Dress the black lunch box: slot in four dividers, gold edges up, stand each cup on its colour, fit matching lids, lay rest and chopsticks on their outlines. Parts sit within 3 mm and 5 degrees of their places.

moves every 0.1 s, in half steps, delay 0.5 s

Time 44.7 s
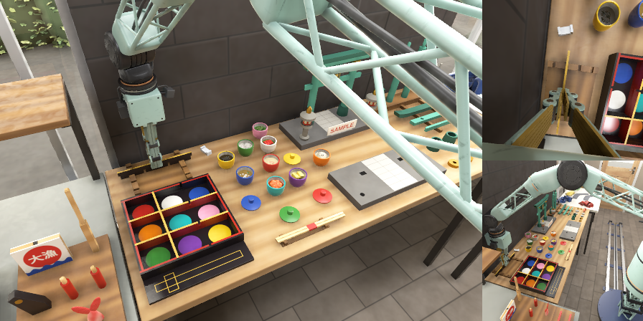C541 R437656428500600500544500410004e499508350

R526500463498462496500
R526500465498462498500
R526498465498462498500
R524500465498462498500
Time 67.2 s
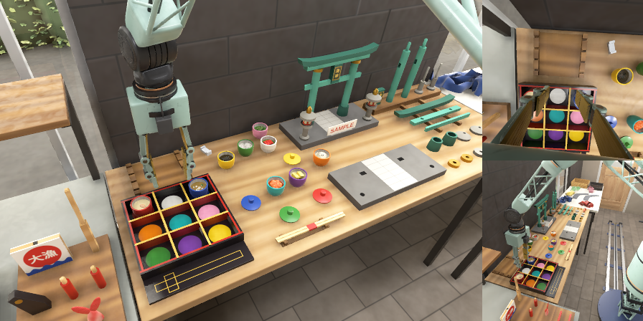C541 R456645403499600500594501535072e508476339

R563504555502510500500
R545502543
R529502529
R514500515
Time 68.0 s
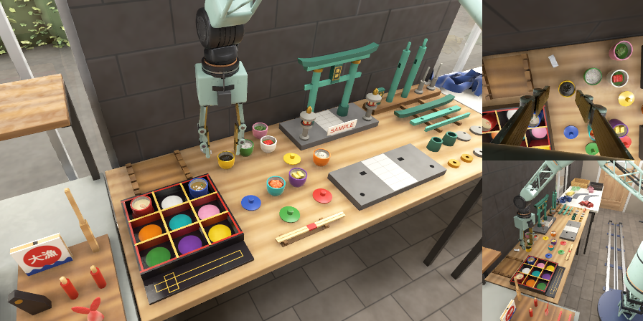C541 R487646431499600499598501519072e529481355

hold
hold
R498518500
R498532500
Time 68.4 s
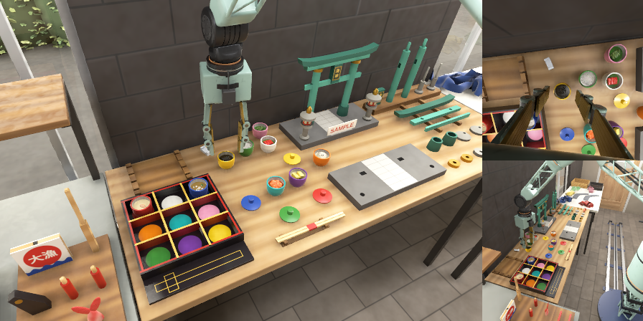C541 R489646433499600500598501519072e530481356

R498538500
R500528498
R500514500
hold
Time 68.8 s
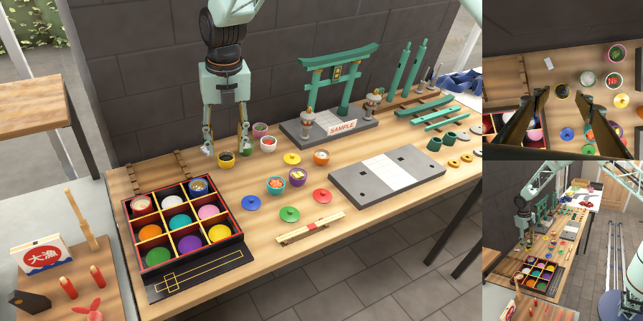C541 R489646433500600500598500519072e529481356

R502500500
R502500500500500500474
R500500500
hold
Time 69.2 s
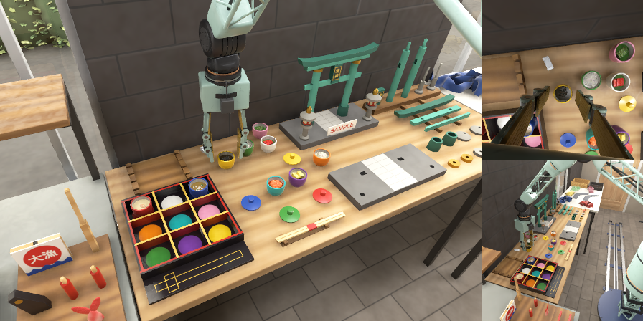C541 R488652433500600500598500519072e528486358

hold
hold
hold
hold
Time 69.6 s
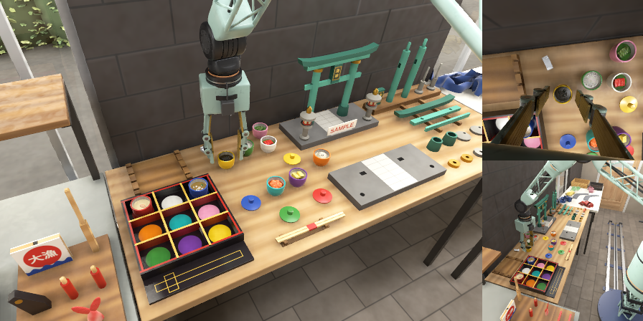C541 R489653433500600500598500519072e528486358

R500500500500500500492
hold
hold
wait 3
R500478500
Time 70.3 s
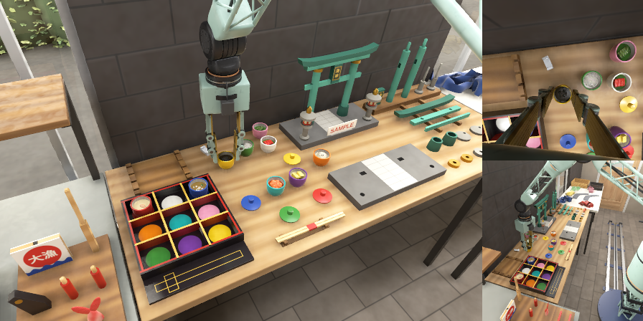C541 R489653433500600500598500519051e528486358

R500454496
R500428480
R499424458
R499448426
R497478400
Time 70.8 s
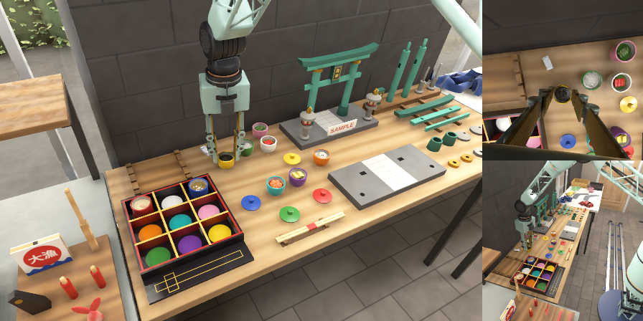C541 R489653433500600500598500519051e528486358

R495498388
R497498386
R497500388
R497500390
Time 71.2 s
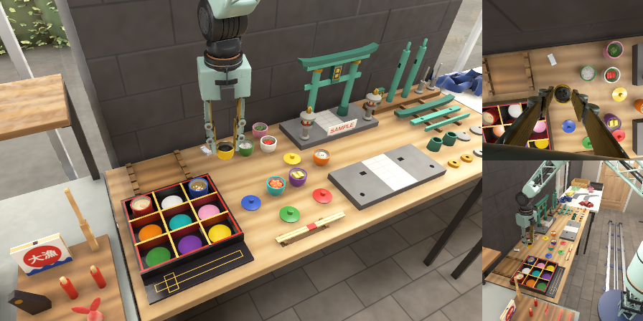C541 R488638427499600501598500519051e530475352

R495498390
R498500392
R497508400
R498518416
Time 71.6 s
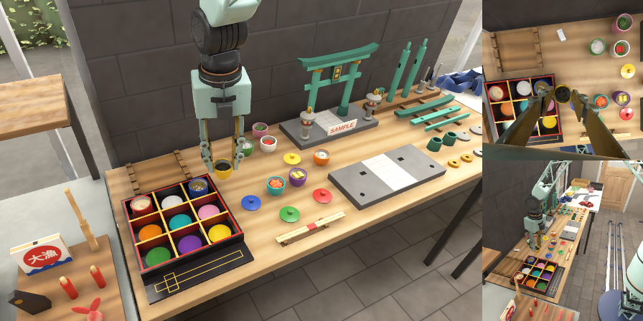C541 R488637403499600502598500519051e528462340

R498526446
R499526474
R499518492
hold
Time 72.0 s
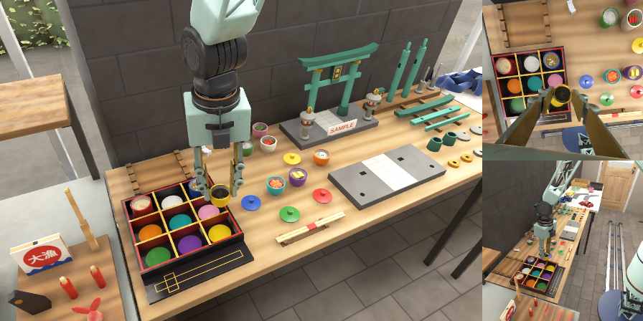C541 R487637379500600502598500519051e524453329

hold
hold
R500522500
R500542500
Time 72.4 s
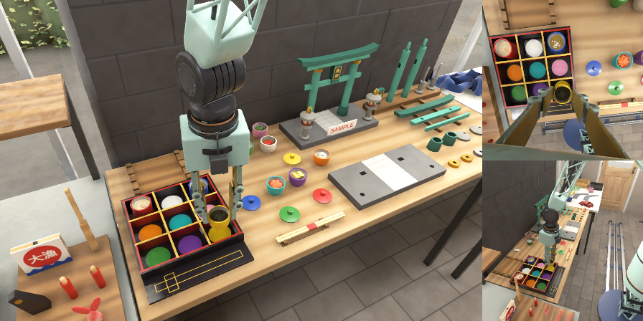C541 R487643368500600500598500519051e520453325

R498544500
R500528498
R500514500
R500506500502500502512
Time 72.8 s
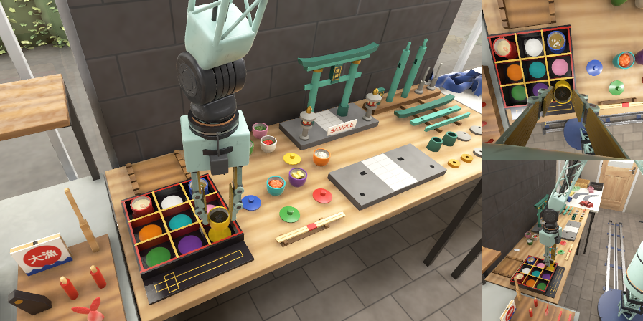C541 R487643369500600500598500519051e520453326

hold
hold
hold
hold
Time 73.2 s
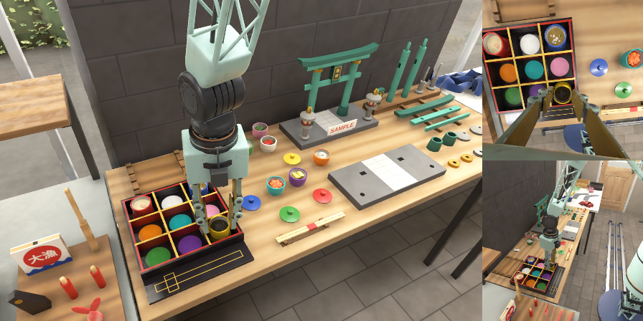C541 R487651368500600500598500519051e517459330

hold
R500480502
R507462505500500500509
R531460527
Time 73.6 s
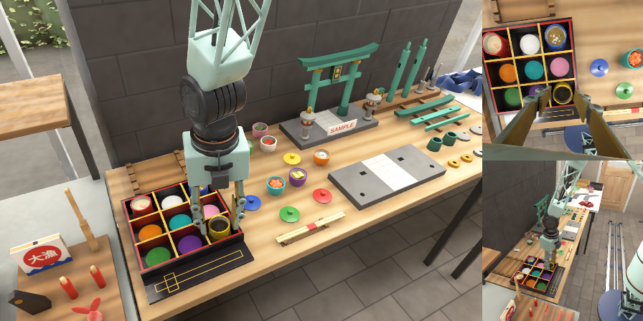C541 R487652368500600501598500519063e517459330

R556476552
R572492568
R576500570
R576504570500502498500
R576502570
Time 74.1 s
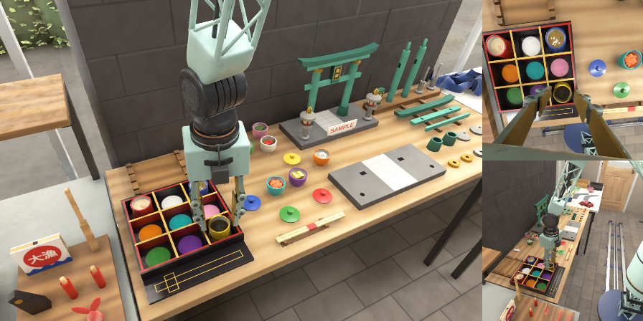C541 R487647369500600501598500519063e519456328

R576500570502500498500
R578502569
R576502570
R576504570
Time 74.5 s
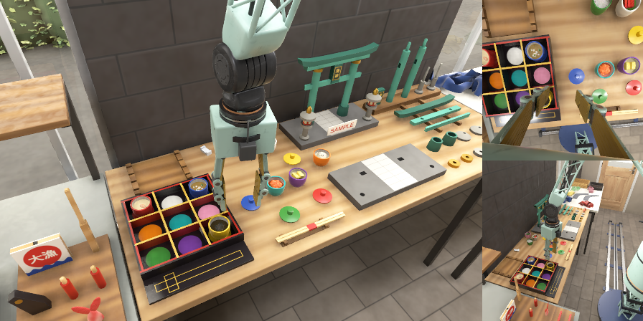C541 R501644382499600500598501519072e531455335

R576504570
R576502570
R576502570
R577502572
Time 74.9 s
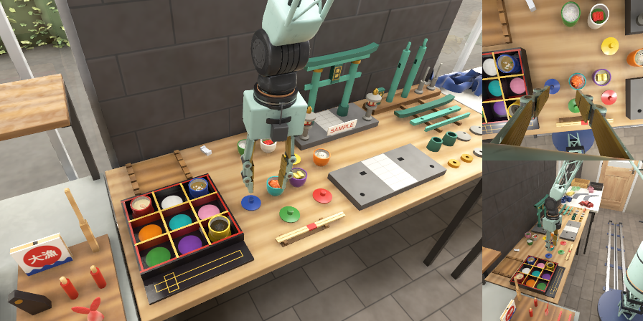C541 R518644397499600499598501519072e543458344

R576504570
R574502568
R567502561
R559504554
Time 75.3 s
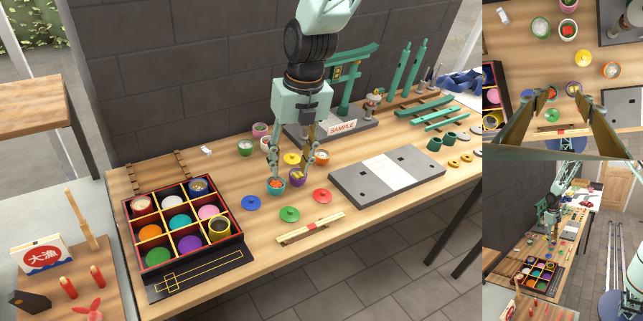C541 R535645412499600499598501519072e555461352

R543502539
R527500527
R513500511
R504502504
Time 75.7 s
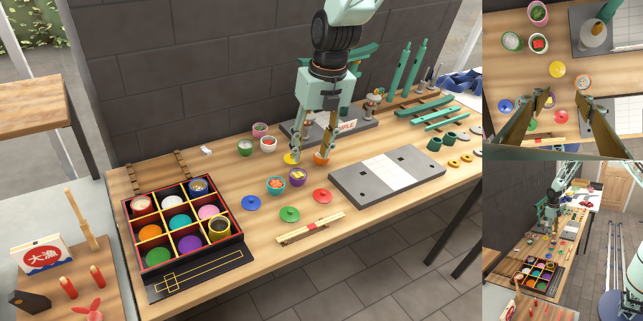C541 R551645428499600499598501519072e567466359

hold
hold
hold
R498516498
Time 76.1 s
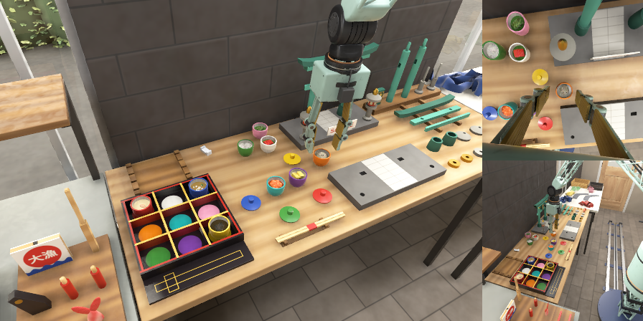C541 R561646437499600499598501519072e574470363

R500532498
R500536498
R500526500
R500514500
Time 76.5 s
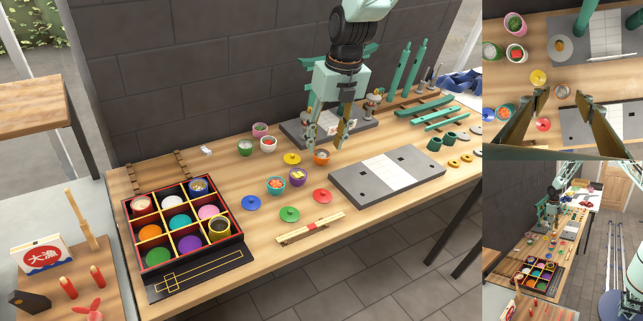C541 R562646437500600500598500519072e574470363

R500506500
hold
R500498500500500500474
hold
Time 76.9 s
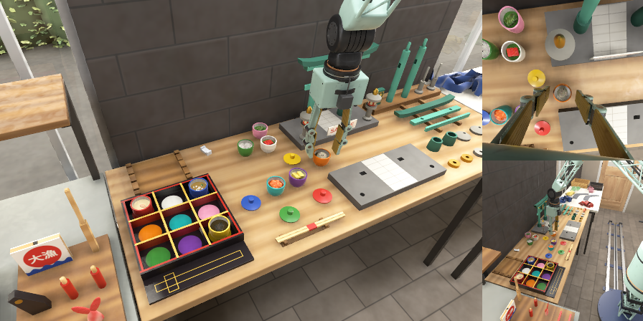C541 R562651437500600500598500519072e573473365

R500500500
hold
hold
hold
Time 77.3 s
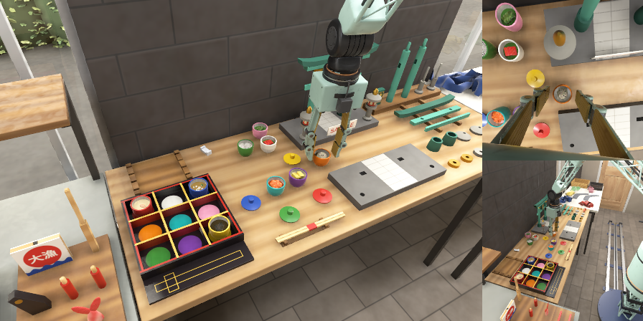C541 R562653437500600500598500519072e573474366

hold
R500500500500500500493
R500500500500500500504
hold
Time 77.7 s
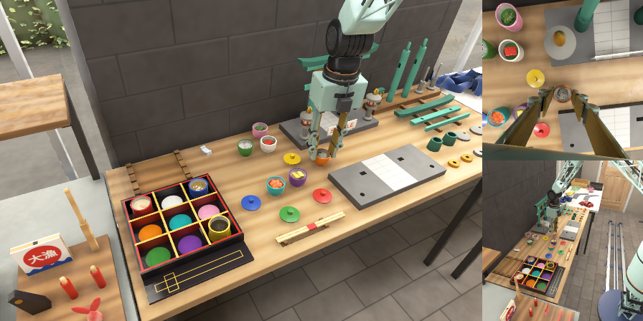C541 R562653437500600500598500519050e573474366

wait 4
R500478500
R498454498
R483430490
R463424480
R437446461
R416478449
R403500447
R403500445
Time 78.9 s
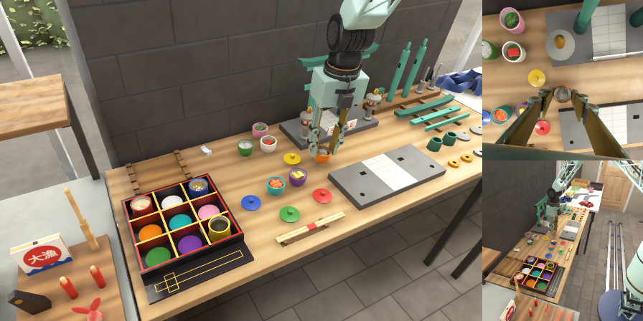C541 R562648437500600501598500519050e573471364

R405498444
R405500444
R405500442
R405500443
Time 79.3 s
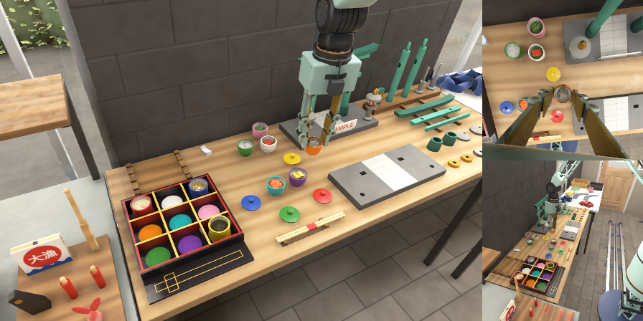C541 R549637429500600501598500519050e566461355

R405498444
R405500444
R403502445
R403500445
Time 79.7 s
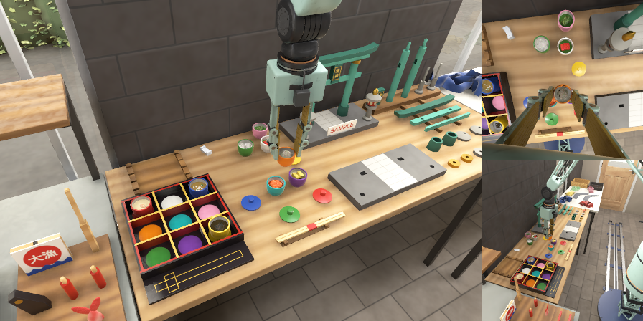C541 R528637417501600501598499519050e552459349

R405500444
R405500444
R405500444
R405500444
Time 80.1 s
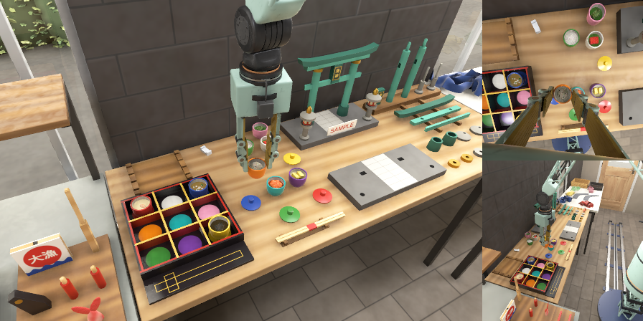C541 R507637405501600501598499519050e538457342

R405500444
R405500444
R405500444
R407502446
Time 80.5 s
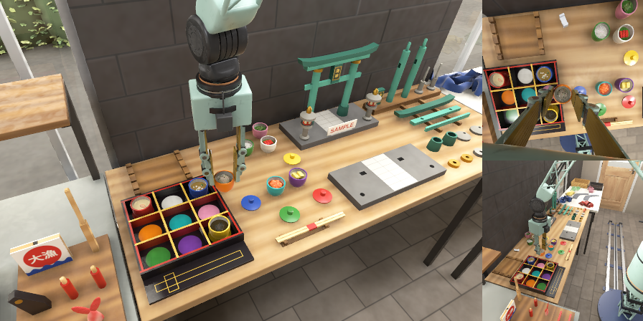C541 R486637393501600501598499519050e525458334

R416508451
R427514460
R455524473
R479528488
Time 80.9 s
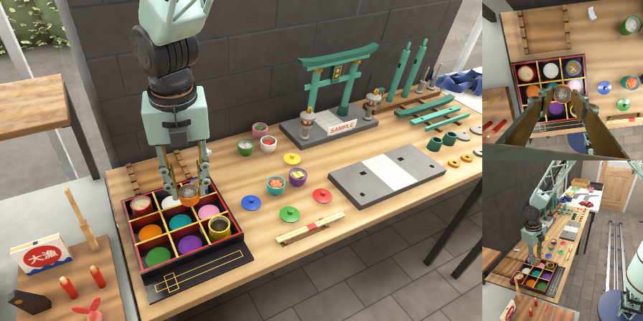C541 R466637380501600501598499519050e512459326

R494518499
hold
hold
hold
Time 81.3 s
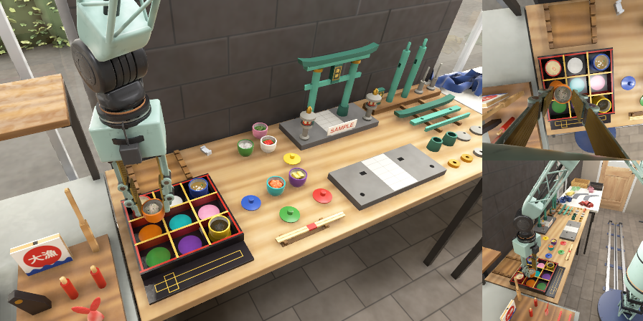C541 R447639370502600501598498519050e500463318

R502522500
R502540500
R500544500
R500528500
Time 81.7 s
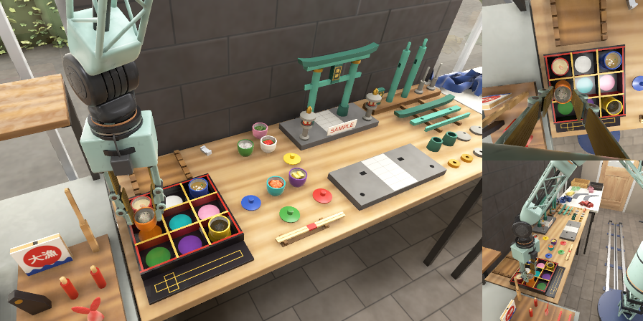C541 R444643368500600500598500519050e498465319

R500514500
R500506500500500500513
hold
R500502500500500500500
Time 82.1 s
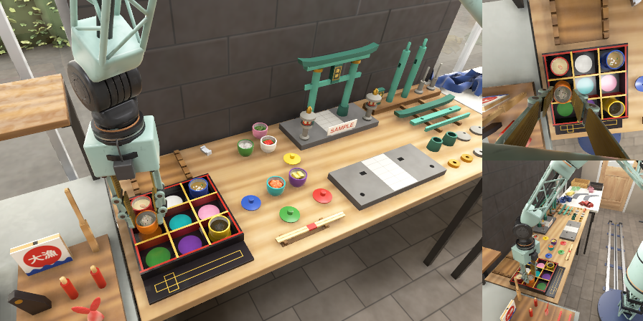C541 R444647368500600500598500519050e497468320

hold
hold
hold
R504476502
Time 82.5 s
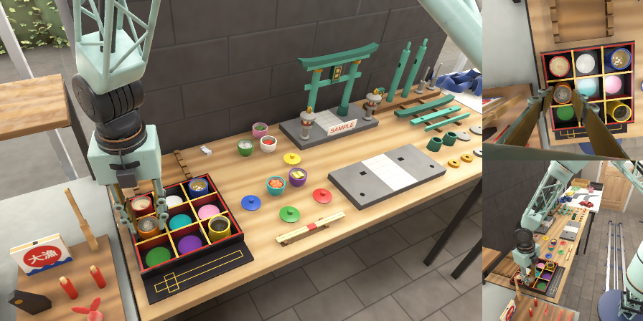C541 R444651368500600500598500519050e495471321

R513458505500502500509
R545460521500506500500
R577480539500510500500
R600496547498516500500
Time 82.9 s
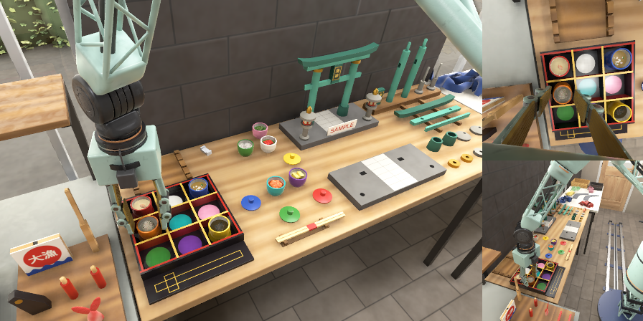C541 R444651368500600500598500519063e495471322

R604500546498520500500
R602502549500522498500
R602502549500522498500
R602502549500522498500
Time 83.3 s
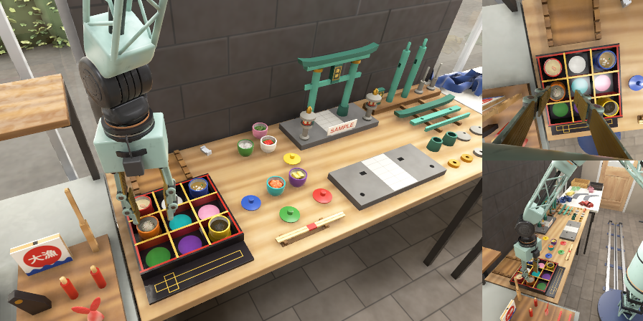C541 R451645371500600501599500516070e500466321

R602504549500522496500
R600502547502522496500
R600502547502522496500
R602502547502522496500
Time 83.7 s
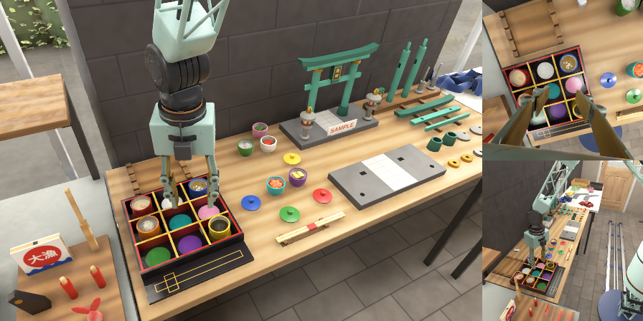C541 R473644382499600500600501501072e513462330

R600504547502522498500
R594504544500518498500
R581502539500514496500
R560500531502508496500
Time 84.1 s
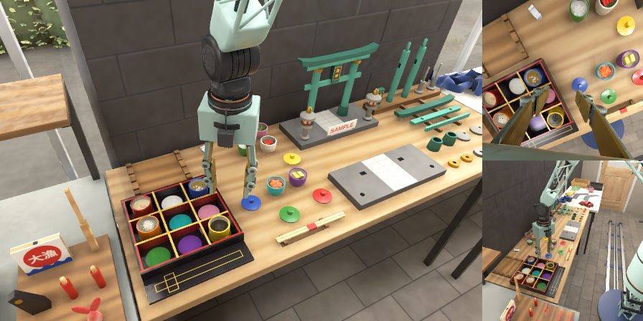C541 R495645392499600500599501484072e527460338

R540500519
R519500510
hold
hold
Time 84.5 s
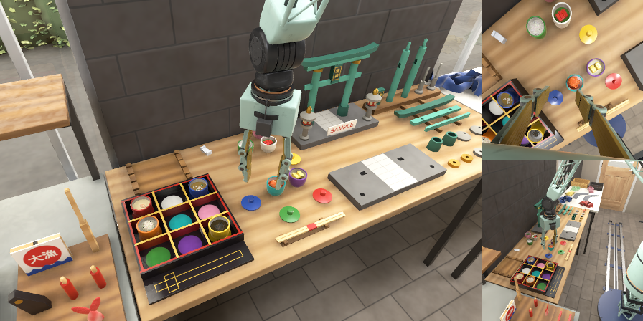C541 R517646402498600499595501469072e541460346

hold
hold
R500518498
R500532498
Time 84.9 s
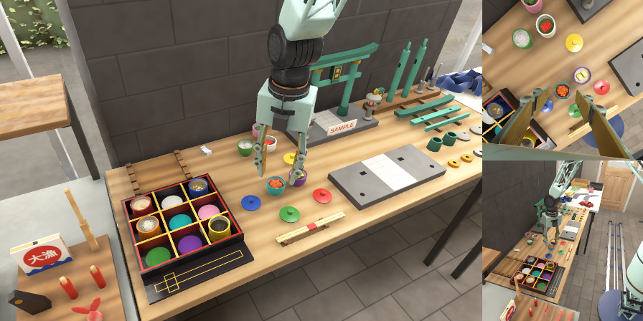C541 R524646406499600500594501467072e548460349

R500538500
R500528500
R500514500
hold
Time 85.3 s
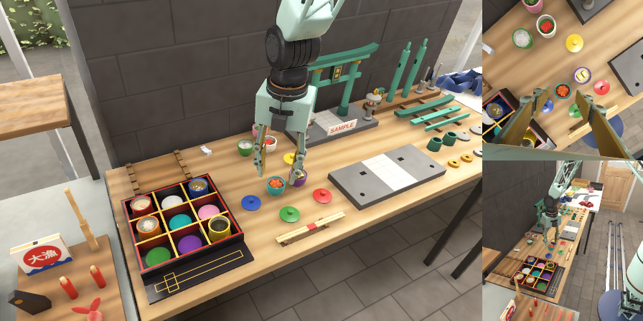C541 R524646406500600500595500467072e547460348

hold
R500500500500500500474
hold
hold
